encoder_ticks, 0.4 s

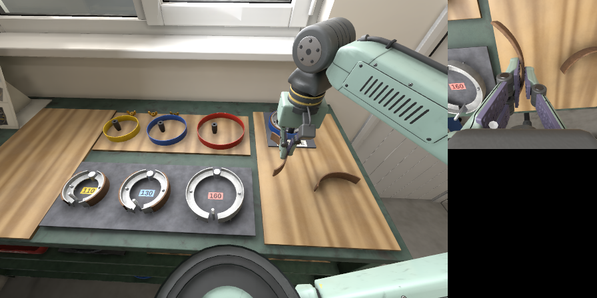R joints 88 107 -68 121 115 -99 44, 568 -143 127, 1 -2 -100, -8 -100 1, 6. Torso joints 564. Base. Camera 235 3 492, 67 3 -74, 4 -100 0
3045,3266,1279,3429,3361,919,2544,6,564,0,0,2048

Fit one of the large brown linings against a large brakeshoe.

3063,3274,1348,3603,3444,963,2668,0,564,0,0,2048
